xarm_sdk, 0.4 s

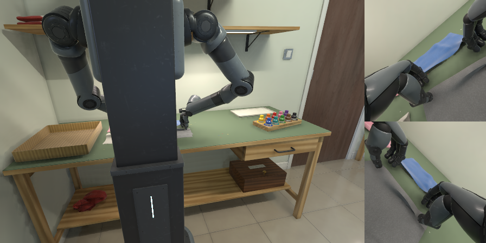R 486 -241 22, 2 0 -100, 98 22 2, 25, tips 17 26 123, 25 68 124, 6 68 124, -15 69 121. L 502 -63 21, 1 -2 -100, -100 4 -1, 26, tips 17 -26 124, 25 -68 124, 6 -68 125, -14 -68 121. Base. Camera -621 -20 489, 92 -17 -36, -19 -98 -2
right.set_servo_cartesian([486.2, -240.6, 22.1, 179.0, 0.0, 102.6])
right.set_gripper_position(225)
right.move_thumb(16.7, 25.9, 123.3)
right.move_index(25.4, 67.7, 124.5)
right.move_middle(5.6, 67.9, 124.2)
right.move_ring(-14.5, 68.5, 121.2)
left.set_servo_cartesian([501.8, -62.9, 20.9, -179.1, -1.0, -92.1])
left.set_gripper_position(228)
left.move_thumb(16.6, -25.8, 123.6)
left.move_index(25.5, -68.3, 124.3)
left.move_middle(5.6, -67.7, 124.5)
left.move_ring(-14.5, -68.1, 121.0)
base.move(0.0, 0.0, 0.0)

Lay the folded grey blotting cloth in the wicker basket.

right.set_servo_cartesian([486.1, -240.2, 16.2, 179.0, 0.0, 102.6])
right.set_gripper_position(228)
right.move_thumb(16.8, 25.6, 124.0)
right.move_index(25.4, 67.8, 124.4)
right.move_middle(5.6, 68.0, 124.1)
right.move_ring(-14.7, 68.7, 121.2)
left.set_servo_cartesian([501.9, -63.2, 16.3, -179.1, -1.0, -92.1])
left.move_thumb(16.7, -25.6, 123.7)
left.move_index(25.6, -68.4, 124.3)
left.move_middle(5.6, -68.6, 124.3)
left.move_ring(-14.7, -68.8, 121.2)
